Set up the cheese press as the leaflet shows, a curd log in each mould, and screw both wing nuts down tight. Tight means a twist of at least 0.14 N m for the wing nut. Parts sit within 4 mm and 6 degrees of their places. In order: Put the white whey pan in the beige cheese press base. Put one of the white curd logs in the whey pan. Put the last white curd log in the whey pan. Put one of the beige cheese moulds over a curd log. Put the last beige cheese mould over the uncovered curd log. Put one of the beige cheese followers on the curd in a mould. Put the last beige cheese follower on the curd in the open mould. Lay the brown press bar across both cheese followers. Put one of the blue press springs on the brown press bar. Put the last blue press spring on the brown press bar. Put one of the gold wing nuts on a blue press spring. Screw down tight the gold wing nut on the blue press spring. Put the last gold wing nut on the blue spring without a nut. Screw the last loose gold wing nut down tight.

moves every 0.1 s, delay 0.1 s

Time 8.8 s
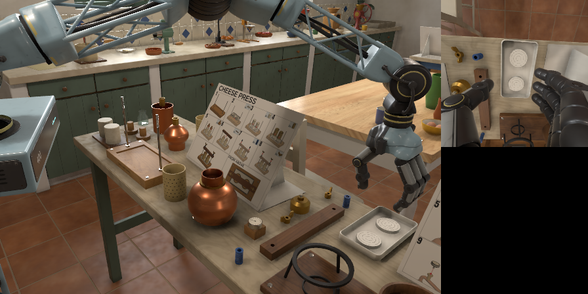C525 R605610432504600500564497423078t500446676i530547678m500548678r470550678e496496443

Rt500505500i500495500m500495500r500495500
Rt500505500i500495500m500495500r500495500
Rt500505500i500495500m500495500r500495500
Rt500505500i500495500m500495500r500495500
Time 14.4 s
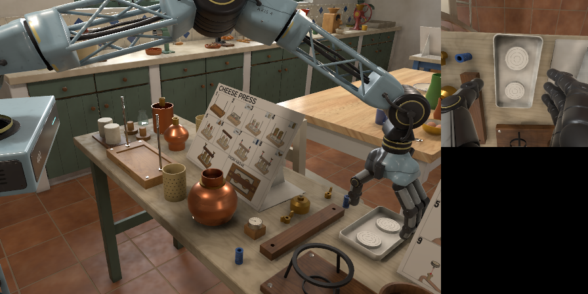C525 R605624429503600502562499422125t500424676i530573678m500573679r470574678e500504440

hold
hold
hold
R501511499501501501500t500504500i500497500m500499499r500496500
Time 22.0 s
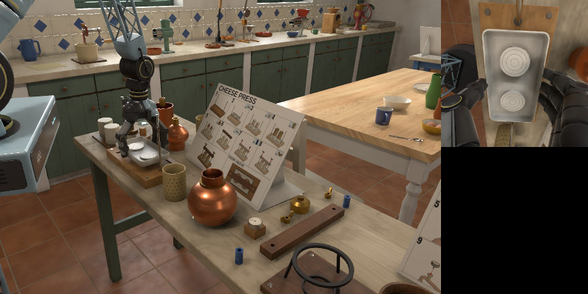C525 R435623523497600502577501564104t500433676i530561678m500561678r470561678e416448483

hold
R502504500
R503508500
R503509500
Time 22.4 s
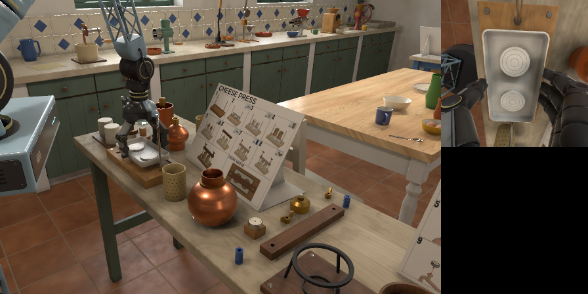C525 R435625523498600502577501564104t500433676i530561678m500561678r470561678e417449484

R501507500
R499506500
R500506500
hold
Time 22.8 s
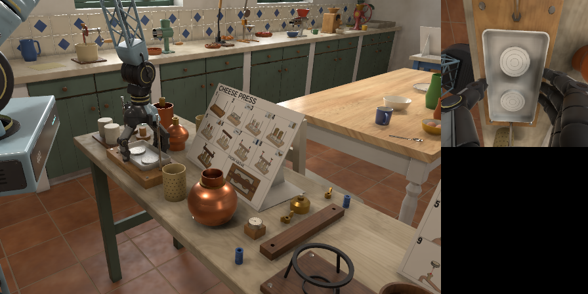C525 R436628523498600502577500564104t500433676i530561678m500561678r470561678e418451486

R500502499500501501500
hold
R500501499500500501500
hold
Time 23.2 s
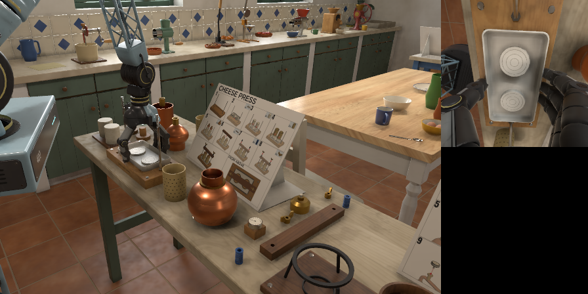C525 R435628523498600502577500564104t500433676i530561678m500561678r470561678e418451486

hold
R500502499t500512500i500494500m500494500r500494500
Rt500501500i500500501m500500501r500500501
Rt500499500i500501500m500501500r500501500
hold
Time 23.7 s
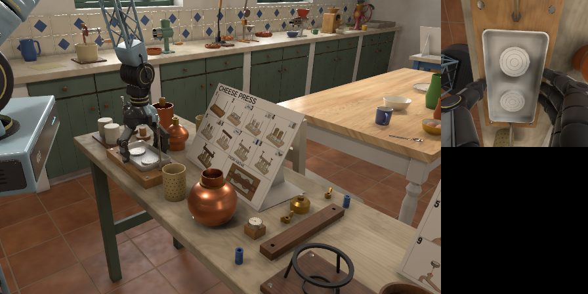C525 R435628523499600503577499564107t500432676i530562679m500562678r470561678e418451486

Rt500500501i500501499m500501499r500501500
R501501500t500499500i500501500m500501500r500502500
Rt500496500i500505500m500505500r500507501
R500499500t500493499i500508500m500508500r500512500
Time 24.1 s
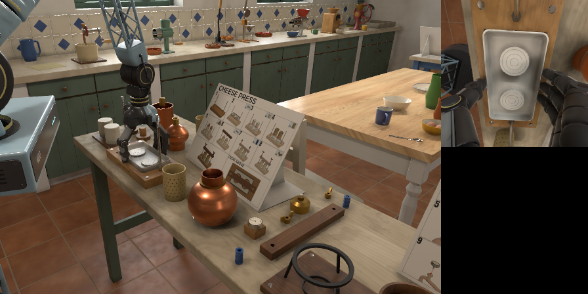C525 R436628523498600502577500564111t500429676i530564678m500564678r470562678e418451486

R500494500t500493500i500509500m500509500r500514500
R500487500t500497500
R500480499r500502500
R500478499t500501500r500499500
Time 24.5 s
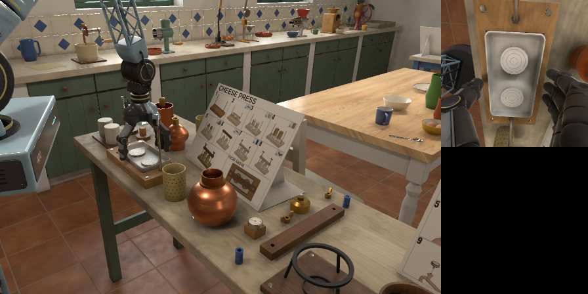C525 R435623523497600502577500563124t500424676i530572678m500572678r470575678e417448483

R500481500r500498500
R500487500
R500493500
hold
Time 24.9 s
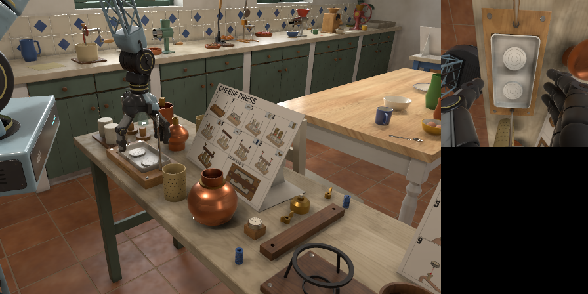C525 R435618523497600502577501563124t500425676i530572678m500572678r470573678e415444479

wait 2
Rt500499500i500503499m500501500r500502500
Rt500495501i500516497m500506501r500510499
Rt500489502i500535490m500512501r500529493
Rt500485500i500538487m500515500r500542485
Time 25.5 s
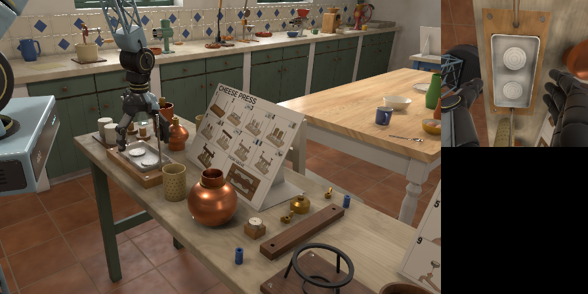C525 R435617523497600502577501563131t500422676i530582677m500577679r470579677e415444479

Rt500491500i500535482m500511499r500539482
Rm500506499r500524485
Rt500496499
Ri500504496
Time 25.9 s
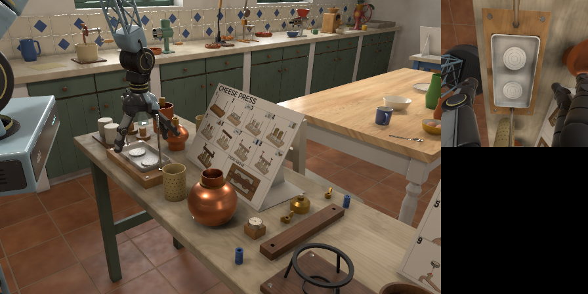C525 R435617523497600502577501563152t500410676i530623659m500590678r470623658e415444479

Ri500502498
R500497500t500504500m500496500r500501499
R500490500501501501500t500508500m500492500
R497484503503502502500t500511500m500490500
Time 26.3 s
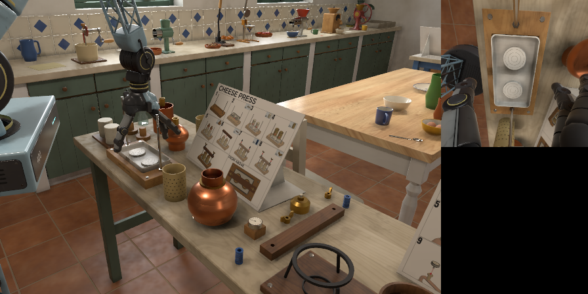C525 R435616523497600503578501563151t500412676i530624657m500586678r470624657e415442478

R493480509504502502500t500511500m500490500
R487481516504502502500t500510500m500490500
R482483522505502503500t500508500m500489500
R480487525505503504500t500506500m500489500
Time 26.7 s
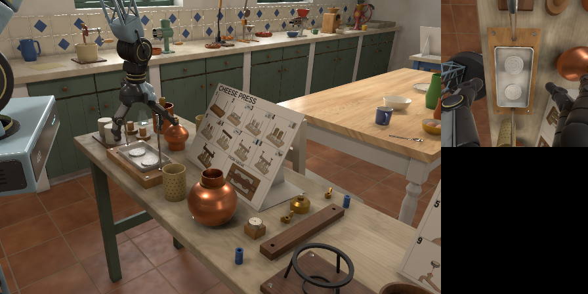C525 R430608529494599509579500561126t500424676i530624657m500573678r470625657e414438472

R479489526506503504500t500505499m500489500
R478492527506503503500t500506499m500489500
R478493527506503503500t500507499m500489500
R477494527506503504500t500508500m500489500
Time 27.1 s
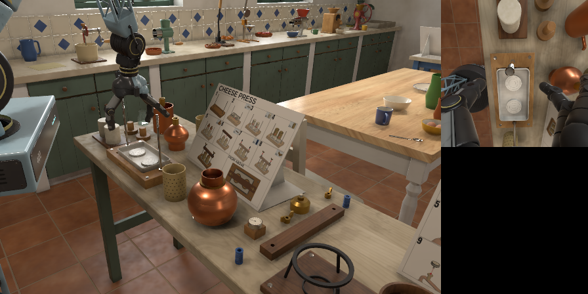C525 R421604541490598517582499557106t500430676i530624657m500559678r470625657e413437472

R478495527506503504500t500509500m500495500
R477495527506503503500t500509500m500495500
R477495528506502503500t500509500e498504505
R477495527506502504500t500505500m500499500
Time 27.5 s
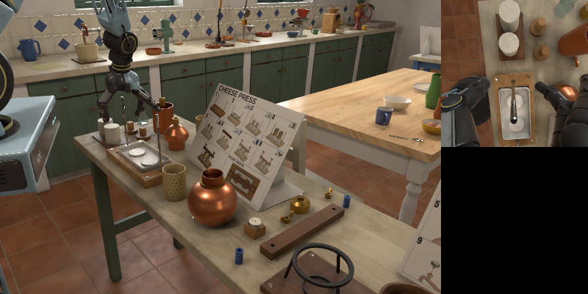C525 R412602551486596524584498554091t500439676i530624657m500553678r470625657e413438473

R478495527506503504500i500498502m500491499r500498502
R478495527506503503500t500498500i500501500m500499500r500501500
R477495527506503503500t500502500m500501500
R477495527506503503500t500504500
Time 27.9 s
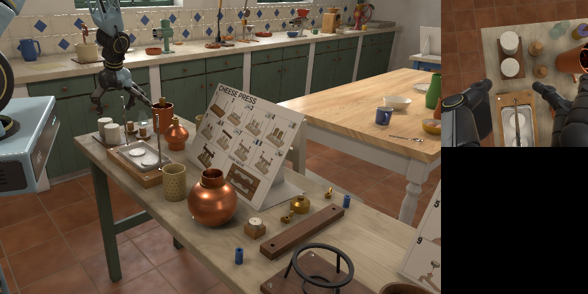C525 R401600564483593533587499550085t500441676i530625657m500550678r470625657e412441476

R478496527506503504500t500505500i500498501m500494500r500499501
R477498527506503504500t500510500i500494505m500483499r500496504
R478501528506503503500t500502500i500501500m500501500r500500499
R478506526506503503500m500507500r500501499
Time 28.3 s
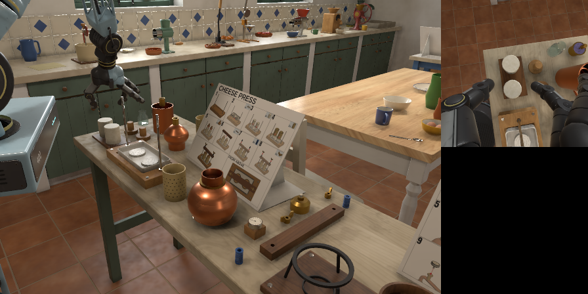C525 R391599576480589541589499546069t500448676i530622659m500541678r470622659e414444480

R479513524506503504500
R485519519506503503500i500501499
R490523511505502503500
R494521505505501503500
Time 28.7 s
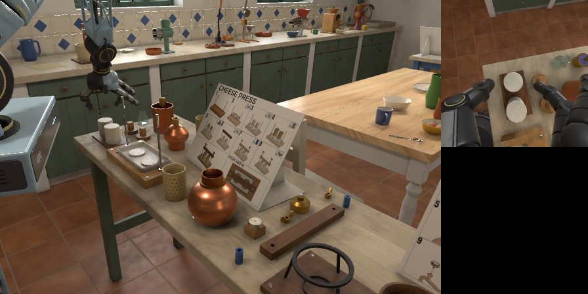C525 R383606584478585548591500542081t500447676i530624657m500551678r470625657e422454487

R499516502504501502500
R501510500
R499504499501501501500
hold
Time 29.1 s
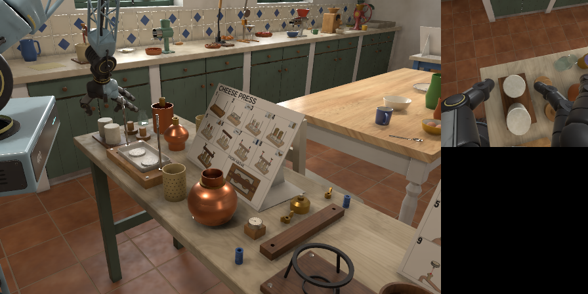C525 R383611585477583551591500542081t500447676i530624657m500551678r470625657e430460489

hold
hold
hold
R501508500t500504500m500496500
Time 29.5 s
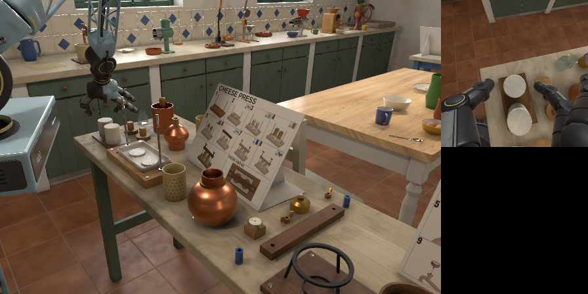C525 R383611585477583551591500541081t500447676i530624657m500551678r470625657e431461489

R501517500t500505500m500495500
R500525501t500505500m500495500
R500527500t500505500m500495500
R500522500t500505500m500495500
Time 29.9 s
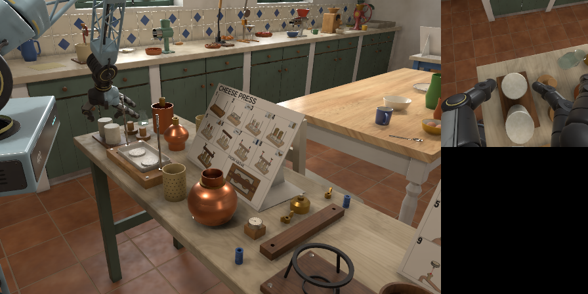C525 R383620585477583551591500541072t500451676i530624657m500546678r470625657e435470493

R500515499t500505500m500495500
R500508499t500505500m500495500
Rt500505500m500495500
R500501500t500505500m500495500
